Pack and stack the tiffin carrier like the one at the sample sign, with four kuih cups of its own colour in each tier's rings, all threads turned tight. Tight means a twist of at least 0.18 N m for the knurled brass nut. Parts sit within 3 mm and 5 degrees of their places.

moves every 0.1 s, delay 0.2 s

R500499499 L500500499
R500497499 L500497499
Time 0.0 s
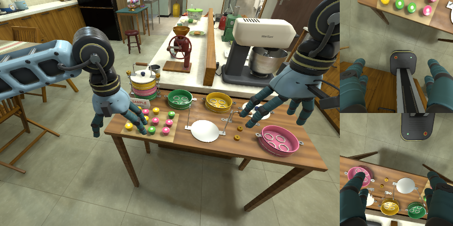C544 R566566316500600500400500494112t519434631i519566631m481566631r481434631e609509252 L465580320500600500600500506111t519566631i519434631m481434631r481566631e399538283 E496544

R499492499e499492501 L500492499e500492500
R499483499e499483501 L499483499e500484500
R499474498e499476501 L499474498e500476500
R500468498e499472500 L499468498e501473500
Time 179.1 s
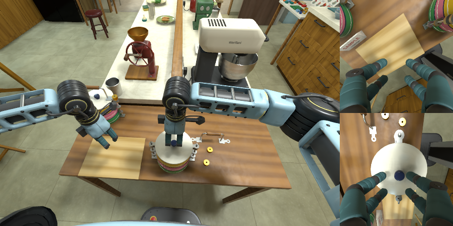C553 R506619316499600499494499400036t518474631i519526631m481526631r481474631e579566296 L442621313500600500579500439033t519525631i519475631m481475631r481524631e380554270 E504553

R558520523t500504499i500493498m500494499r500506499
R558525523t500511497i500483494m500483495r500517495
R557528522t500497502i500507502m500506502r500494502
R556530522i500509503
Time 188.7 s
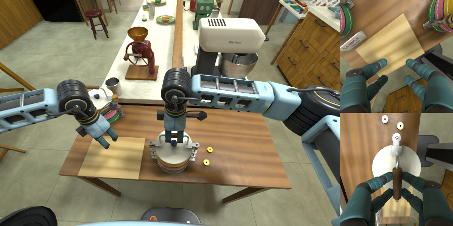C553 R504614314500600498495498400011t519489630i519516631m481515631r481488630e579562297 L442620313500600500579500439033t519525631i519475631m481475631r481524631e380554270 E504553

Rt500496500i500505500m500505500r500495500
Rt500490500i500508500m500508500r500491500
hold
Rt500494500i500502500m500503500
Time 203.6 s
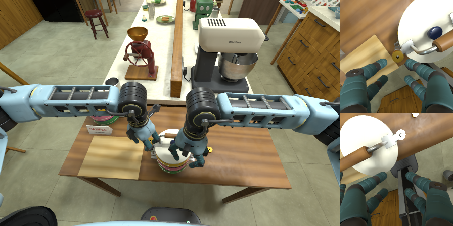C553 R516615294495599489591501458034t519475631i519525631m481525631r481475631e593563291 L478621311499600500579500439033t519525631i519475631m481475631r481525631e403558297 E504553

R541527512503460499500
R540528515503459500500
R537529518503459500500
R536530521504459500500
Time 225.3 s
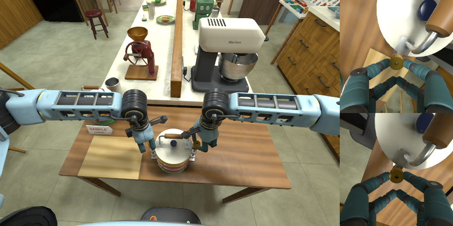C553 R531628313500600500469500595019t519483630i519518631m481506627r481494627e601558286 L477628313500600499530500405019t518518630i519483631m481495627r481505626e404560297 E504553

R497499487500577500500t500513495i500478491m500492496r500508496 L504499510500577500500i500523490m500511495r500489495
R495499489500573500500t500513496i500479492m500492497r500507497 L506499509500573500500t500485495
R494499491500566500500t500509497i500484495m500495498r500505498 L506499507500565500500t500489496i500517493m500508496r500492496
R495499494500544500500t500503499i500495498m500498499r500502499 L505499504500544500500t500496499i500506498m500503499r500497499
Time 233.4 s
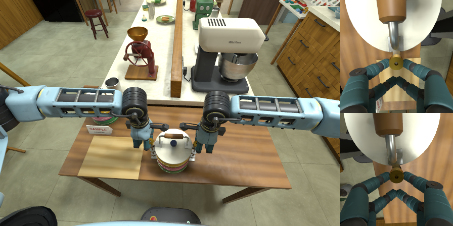C553 R531629310500600500523500597019t518483630i519518631m481506627r481494627e602559285 L477629315500600500476500403018t518517630i519482630m481495626r481505626e404558298 E504553

R495499492501555500500t500506498i500490497m500497498r500504498 L506499505500555500500t500491497i500515495m500508496r500492496
Rt500501500i500500499m500499500r500500499 Lt500500499i500499500m500500499r500500499
R500499498500507500500t500498500i500502500m500502500r500498500 L501499499500507500500t500502500i500498500m500498500r500502500
R502499500500485500500t500496500i500504500m500504500r500496500 L498499497500485500500t500504500i500496500m500496500r500504500
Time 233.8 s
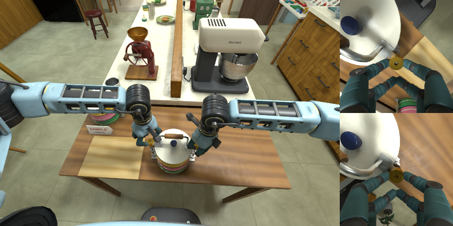C553 R529629308500600500583500556020t518482631i519518631m481506628r481494627e601561285 L479629318500600500417500444020t518518630i519481631m481494627r481506627e407557299 E504553

R504500503500465500500i500504500m500504500r500496500 L496499495500465500500
R506500506500447500500t500497500 L494500492500446500500m500498500r500502500
R506500508500433500500t500499500i500501500m500509502r500492502 L494500490500433500500i500501500m500492502r500508502
R505499510500426500500m500510503r500490503 L495500488500426500500t500500501i500501500m500490503r500510503
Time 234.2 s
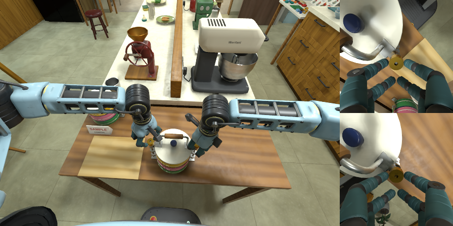C553 R530629308500600500571500571028t518478631i519522631m481510628r481490627e601561285 L478629318500600500429500430027t518521630i519478631m481491627r481509627e406557299 E504553

R502499511500424500500m500510503r500490503 L498499487501424500500t500501501i500500501m500489503r500511503e494504496
R500499511500423500500m500507502r500493502 L500499487501423500500i500499501m500492503e498504498
R497499511500423500500t500504500i500495500m500498501r500502501 L503499487500423500500t500496500i500505500m500501502r500499502e500506499
R495500510500424500500r500503501 L505500488500424500500m500502501r500498501e501507500
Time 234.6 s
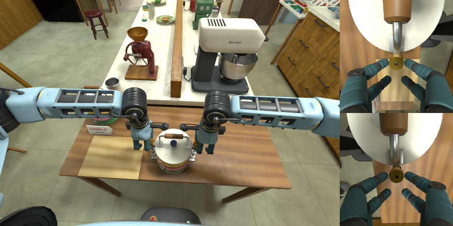C553 R531629312500600500497500600030t518477631i519523631m481520630r481481630e602559285 L477629314500600500504500400028t518522631i519478631m481481630r481519630e404559297 E504553

R494499507500439500500t500504500i500495500r500504500 L505500491500439500500t500496501i500506500m500504501r500497501
Rt501500500i500499500m500499500r500501500 Lt500496499i500508497m500507498r500494498
R499500499500493500500t500510497i500484494m500485494r500515494 L501500498500493500500t500484493i500525489m500523489r500477490
R503500497500519500500t500519492i500470485m500472485r500528486 L498500501500519500500t500477489i500533482m500531482r500469483
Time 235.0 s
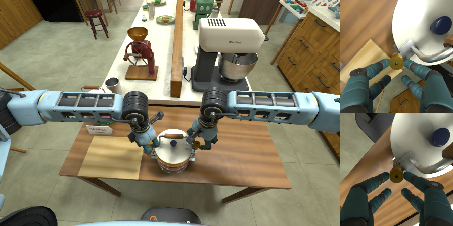C553 R530628315500600500427500568024t518480631i519520631m481517631r481483631e600557287 L478629311500600500573500432023t518520632i519481632m481482631r481518631e404561297 E504553

R505500494500541500500t500521490i500467482m500471483r500529483 L496499504500541500500t500481491i500528485m500521488r500479488
R505499491500558500500t500514494i500476489m500489494r500511494 L495499508500558500500t500481492i500529486m500515492r500485492
R504499488500569500500t500510496i500481492m500494497r500506497e506503495 L497499510500569500500i500529485
R503499487500575500500t500511496i500479491m500492496r500508496e504504496 L499499511500575500500i500528487m500514493r500486493
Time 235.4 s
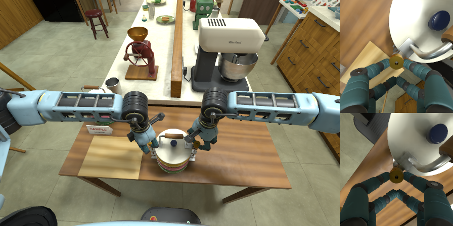C553 R531629314500600500444500583019t519483630i519518631m481505626r481495626e600558287 L478629312500600500557500418018t518518630i519483631m481495626r481505626e404561297 E504553

R500499487500577500500t500513495i500477490m500490495r500510495e503505497 L501499511500577500500t501483493i500527487m500513493r500487493
R498499487500577500500t500515494i500474488m500487493r500512493e501507498 L504499511500578500500t501484494i500526488m500512494r500488494
R496499488500575500500t500516494m500486493r500513493e499509499 L506499509500575500500i500525488m500511494r500489494
R494499489500571500500m500487493e498508500 L508499507500571499500t500485495i500524489m500510495r500490495
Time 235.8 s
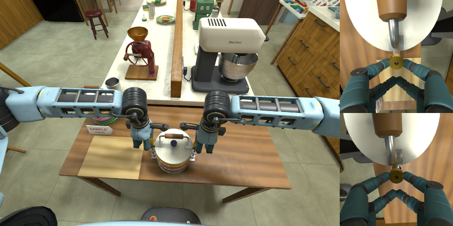C553 R531629310500600500524500597020t518482630i519518631m481506626r481494626e602559285 L477629316499600500477500403019t518518630i519482631m481495626r481506627e404559298 E504553

R494499492500556500500t500515494e498506501 L507499505500556500500i500523490
R496499495500535500500 L505499502500535500500t500486495m500509496r500491496
Ri500475489m500488494r500512494 Li500522491m500508496r500492496
L501499498t500487496i500520492m500507497r500493497
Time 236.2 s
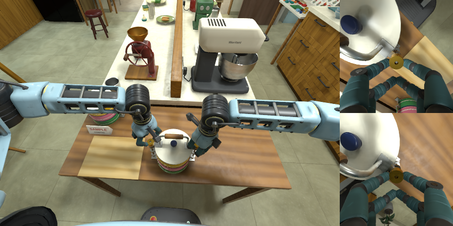C553 R529629308500600500583500556020t518482630i519518631m481505626r481494626e601561285 L479629318500600500417500444019t519518630i519482631m481495627r481506627e406557299 E504553

Rt500510497i500483493m500495498r500505498 Lt500488496i500519492m500506497r500494497
R501499498t500505499i500490497m500502501r500498501 Lt500489496i500519493m500505498r500495498
Rt500504499i500492497m500501500r500499500 Lt500492497i500514495m500504498r500496498
R501499498501498500500t500502499i500497499 L500499498500498500500t500497499i500505498m500501499r500499499
R501499498501495500500t500500499i500501500 L500499497500495500500t500501500i500499500m500499500r500501500
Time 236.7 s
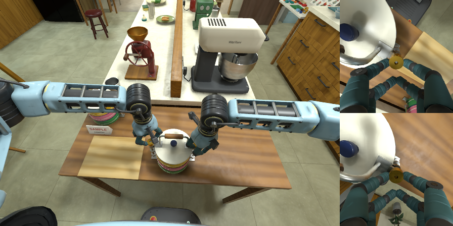C553 R529628307500600499588500548021t518481631i519518631m481507627r481493627e601562285 L479629319500600500412500452019t519518631i519482631m481494627r481506627e407556299 E504553

R503499500500485500500t500498500i500503500m500502500r500498500 L498499497500485500500t500503500i500497500m500497500r500503500
R504500501500472500500t500497500i500503500m500503500r500497500 L497499496500472500500t500505500i500496500m500495500r500505500
R506500504500454500500 L495500493500454500500
R506500507500439500500m500508501r500493501 L494500491500439500500t500501500m500492501r500507501
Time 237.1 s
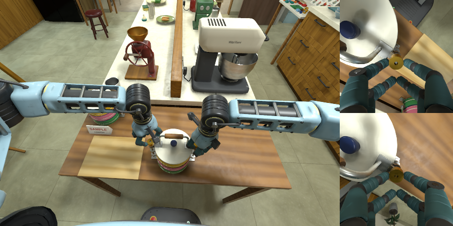C553 R529628308500600500582500557025t519480630i519521631m481508627r481491627e601561285 L479628318500600500418500443025t519520631i519479631m481492627r481509627e407557299 E504553

R505499510500429500500m500510502r500491502 L494500489500429500500m500491503r500509503e493504495
R503499511500425500500m500510503r500490503 L496499488500425500500m500491503r500509503e495504496
R501499511500423500500t500499501i500501500m500508503r500492503 L499499487500423500500t500501500m500493502r500507502e497506497
R498500511500423500500t500503501i500495500m500500502r500500502 L502500487500423500500t500496501i500506500m500501502r500498502e498507498
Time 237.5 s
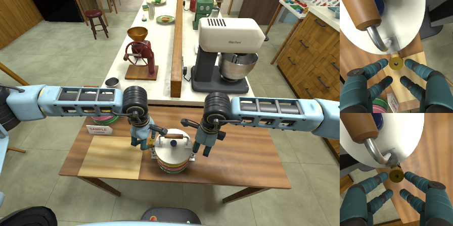C553 R531629310500600500529500596028t519478630i519522631m481516628r481484628e602560285 L477629316500600500471500404029t519522631i519477631m481484629r481517629e405558298 E504553

R496500510500424500500 L504500488500424500500t500496500r500497501e502507500
R494499509500429500500t500505500m500496500 L506500489500429500500t500495500i500506500m500503501
R496499505500450500500t500503499i500496499m500496499r500503499 L505499493500451500500t500495498i500507497m500506498r500494498
R498499501500477500500t500510496i500483494m500485494r500515494 L502499496500477500500t500485494i500521491m500520491r500480491
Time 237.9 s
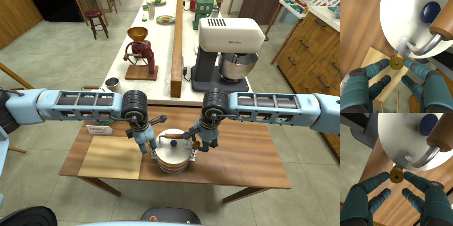C553 R531629314500600500455500589025t519480631i519521631m481519631r481481631e600558287 L477629312500600500545500411024t519520631i519480631m481482631r481518631e404560297 E504553

R501500498500507500500t500518492i500472486m500475487r500526487 L499499500500507500500t500478489i500532482m500530483r500470483
R503500495500530500500t500519491i500469484m500475486r500526486 L497499502500530500500t500480491i500529485m500523487r500477487
R505499492500550500500t500519492i500469485m500483491r500517491 L495499506500550500500t500480492m500516492r500484492
R505499489500564500500t500518493i500471486m500485492r500515492 L495499508500564500500t500482493i500528487m500514493r500485493
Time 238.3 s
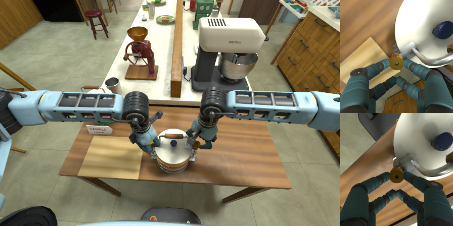C553 R530629315500600500428500569019t518483630i519518631m481505626r481494626e599557287 L478629311500600500572500431018t519518630i519483630m481495626r481505626e404561297 E504553

R503499488500573500500t500517493i500472486m500486493r500514493e506503495 L496499510500573500500i500527487m500513493r500486493
R501499487500576500500t500516494i500473487m500487493r500513493 L499499511500576499500t500483493i500525488m500512493r500488493
R499499487500577500500t500515494i500474488m500488494r500512494 L501499511500577499500t500484494i500523489m500511494r500489494
R496499487500577500500t500515495i500475489m500489495r500511495 L504499510500577500500t500485495i500522490m500509495r500490495
